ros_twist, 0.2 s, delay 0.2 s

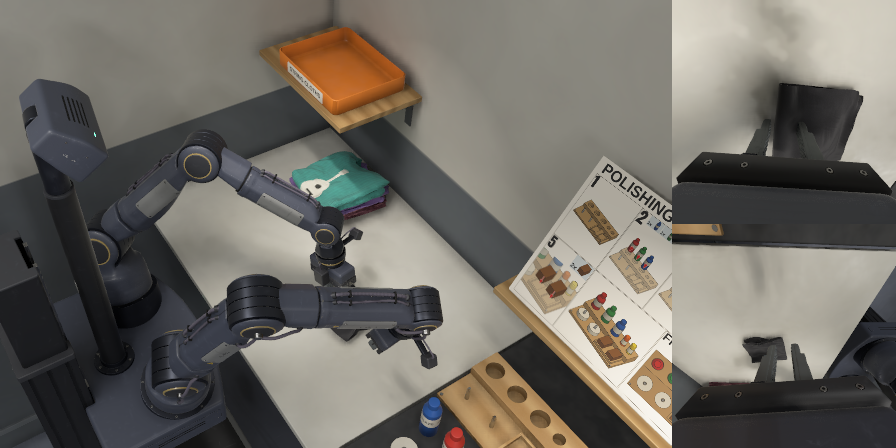R 436 -369 146, -5 42 -90, -99 -11 0, 20. L 481 -143 17, 3 -17 -99, 14 -98 17, 37. Base. Camera -160 -1043 1404, 40 57 -72, 83 -55 3

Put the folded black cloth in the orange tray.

right_twist: {linear: {x: -0.001, y: 0.002, z: 0.001}, angular: {x: 0.00, y: 0.00, z: 0.00}}
right_gripper: {position: 0.020}
left_twist: {linear: {x: 0.003, y: -0.010, z: -0.004}, angular: {x: 0.00, y: 0.00, z: 0.00}}
left_gripper: {position: 0.026}
cmd_vel: {linear: {x: 0.000, y: 0.000}, angular: {z: 0.00}}
